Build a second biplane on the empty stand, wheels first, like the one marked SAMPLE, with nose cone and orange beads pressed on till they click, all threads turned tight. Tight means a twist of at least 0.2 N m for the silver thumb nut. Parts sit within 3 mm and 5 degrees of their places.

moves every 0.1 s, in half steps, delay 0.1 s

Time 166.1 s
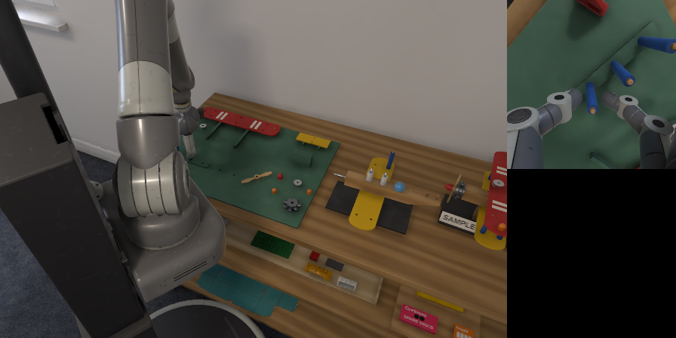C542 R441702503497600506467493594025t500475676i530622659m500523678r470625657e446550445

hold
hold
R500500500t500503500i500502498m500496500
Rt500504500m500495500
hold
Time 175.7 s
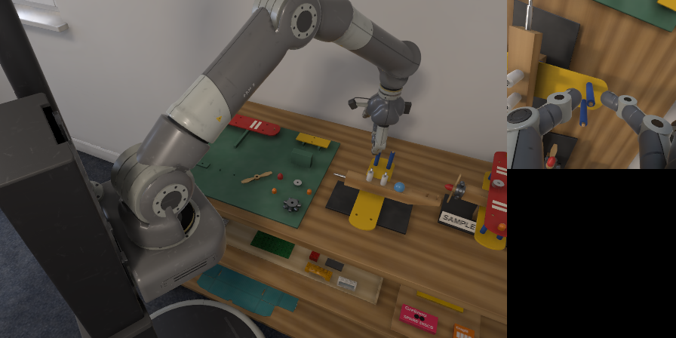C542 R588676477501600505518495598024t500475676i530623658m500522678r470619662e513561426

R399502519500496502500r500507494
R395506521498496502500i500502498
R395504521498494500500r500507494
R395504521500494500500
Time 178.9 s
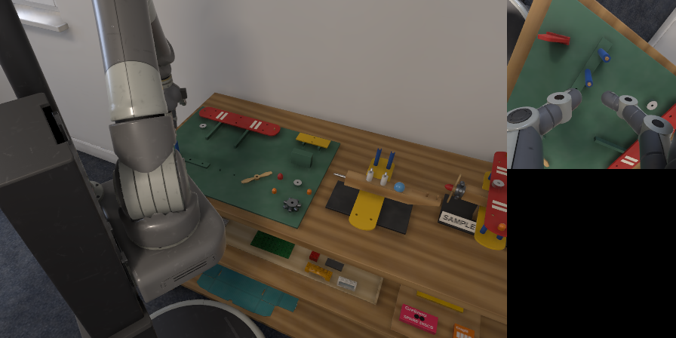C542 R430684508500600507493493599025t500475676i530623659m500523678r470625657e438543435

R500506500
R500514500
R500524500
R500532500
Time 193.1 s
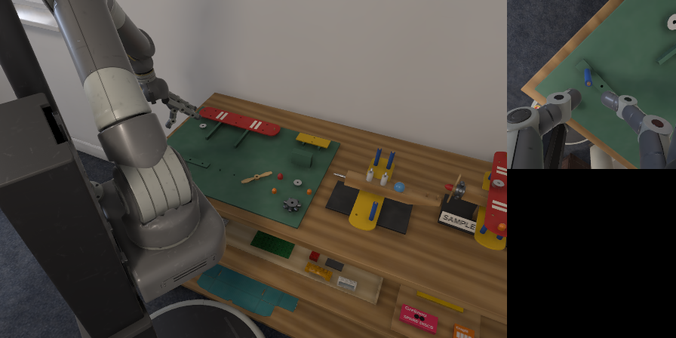C542 R419684513507600502594493533025t500475676i530622660m500523678r470625657e416551436

R500506500
R500514500
R500524500
R500534500
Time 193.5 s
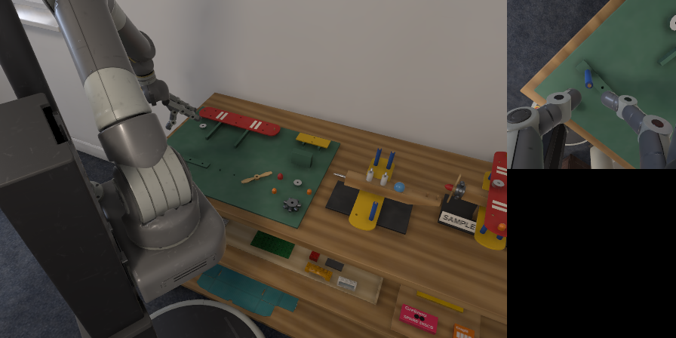C542 R419685513507600502594493533025t500475676i530622660m500523678r470625657e416552437

R500542500
R500544500
R500546498
R500544498
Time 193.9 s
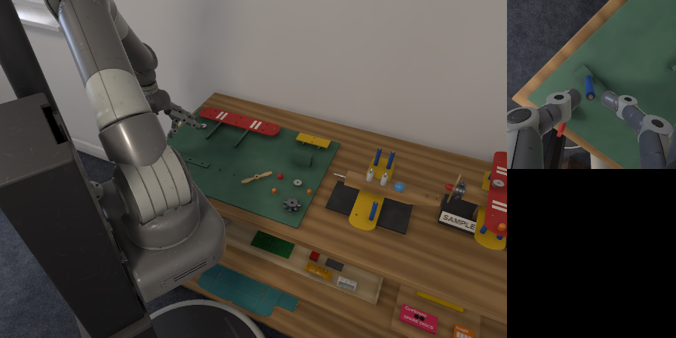C542 R419695514507600502594493533025t500475676i530622660m500523678r470625657e415557441

R500536500
R502528500
R502518500
R500508498
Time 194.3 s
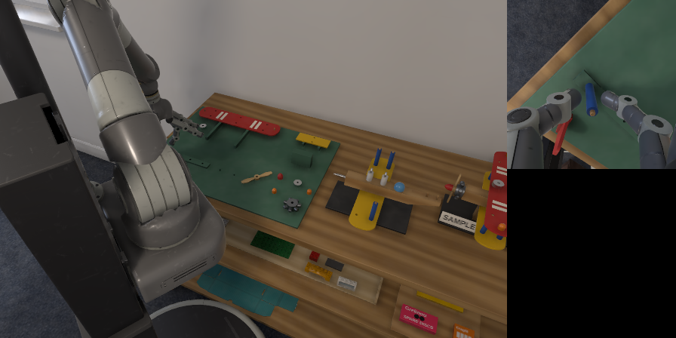C542 R419703514507600502594493533025t500475676i530622660m500523678r470625657e414562444

hold
R500502498
hold
R500500500t500505500i500503497m500494500
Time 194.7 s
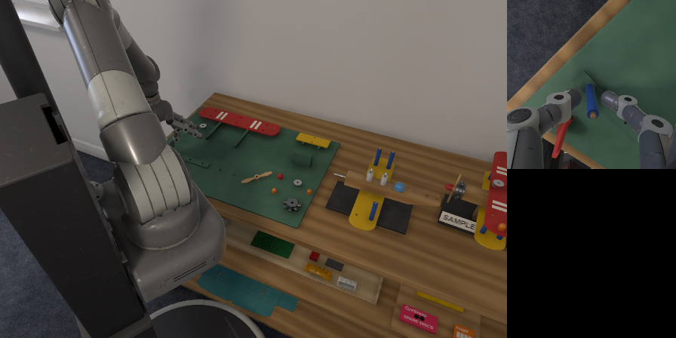C542 R419704513507600502594493533025t500475676i530622660m500523678r470625657e414562445

hold
hold
Rt500505500m500494500
Rt500505500m500494500
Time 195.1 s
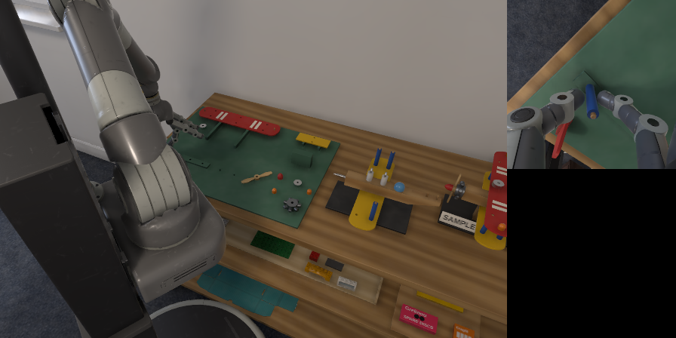C542 R419704513507600502594493533015t500479676i530621660m500517678r470625657e414562445

Rt500505500m500494500
Rt500501500m500498499
Rt500504498i500502498m500492496r500498502
Rt500508496i500499501m500485493r500494505
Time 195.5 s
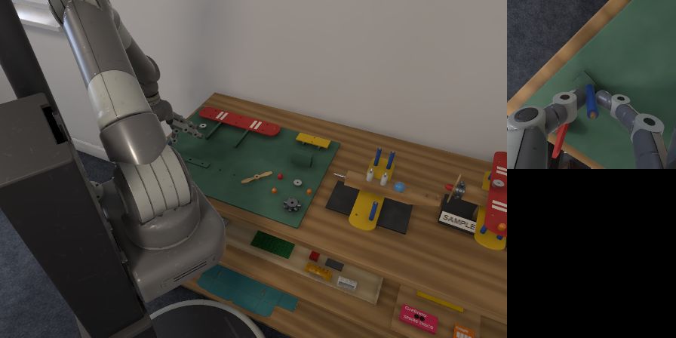C542 R419704513507600502594493533010t500482676i530621660m500515679r470625657e414562445

Rt500511495i500495504m500482492r500493506
R500498500i500493506r500492506
R500494500i500492506r500492506
R500486500i500493505r500492506
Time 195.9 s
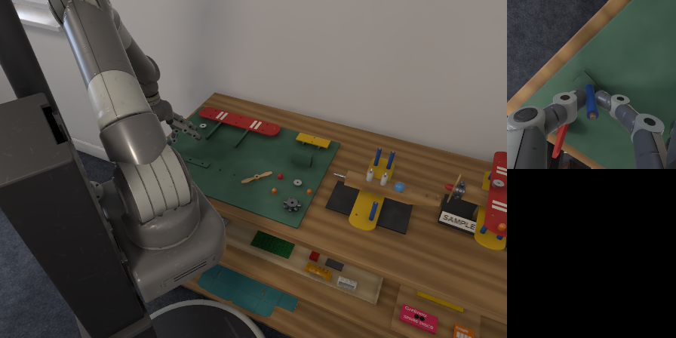C542 R419704513507600502594493533007t500483675i530617664m500513678r470618663e414562445

R500476498i500495503r500492505
R500470500i500498501r500492505
R502466500r500492505
R502470500r500492505
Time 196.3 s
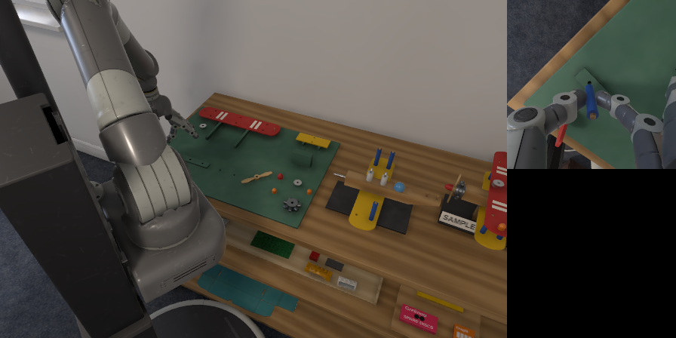C542 R419698513507600502594493533007t500483675i530604673m500513678r470607670e415559443

R500476500r500492505e495490488
R500486500
hold
hold
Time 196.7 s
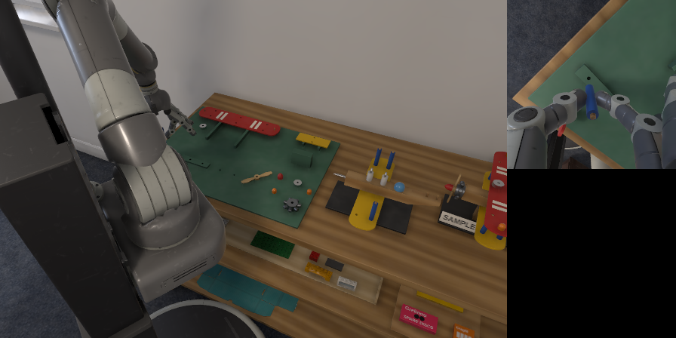C542 R419694513507600502594493533007t500483675i530603673m500513678r470600675e414557440

hold
hold
R510498492500504500500
R525494485500508500500
R543490474500512500500
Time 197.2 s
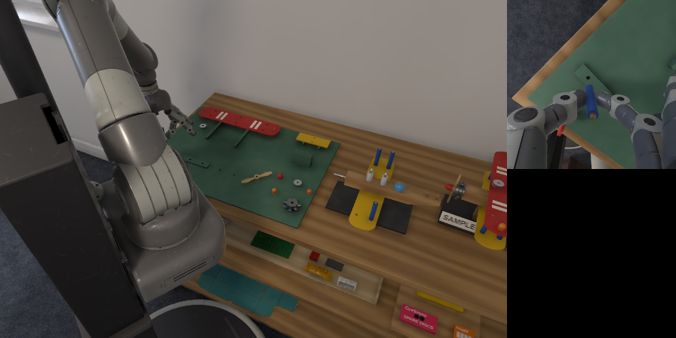C542 R420694513507600502594493532007t500483675i530603673m500513678r470598675e414556440

R560488465500518500500
R576486456500522500500
R587482450500526500500
R591482446500528500500
